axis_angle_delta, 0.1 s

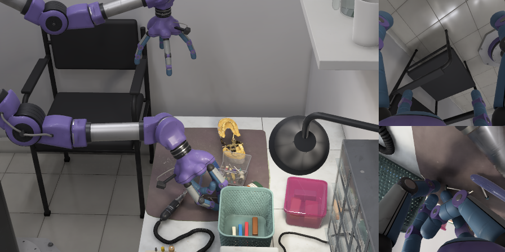R 799 -467 19, 50 -41 -76, 64 77 0, 7, tips 0 -17 179, -26 0 113, 0 10 179, -22 -1 179. L 736 258 130, 0 0 -100, 0 -100 0, 195, tips 0 110 179, 110 0 179, 0 -110 179, -110 0 179. Camera 533 -1718 1186, 12 81 -57, 99 -16 -2

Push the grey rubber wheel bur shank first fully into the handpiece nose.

right position: -0.2 0.6 0.1; rotation: 0.41 0.70 0.59 2.6; gripper: 0.6; thumb: 0.0 0.1 -0.1; index: 0.0 0.0 0.0; middle: 0.0 0.0 0.0; ring: 0.0 0.0 0.0
left position: 0.0 0.0 0.0
